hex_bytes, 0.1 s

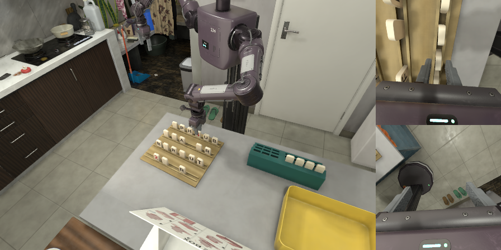R -301 553 1317, 0 100 0, -55 0 84, 110. L 1 878 866, 0 100 0, 52 0 86, 28. Base. Camera 943, -5 69 72, 100 6 0

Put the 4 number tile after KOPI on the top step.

8008008008008008000007FF7FC836800800800FFF800800800
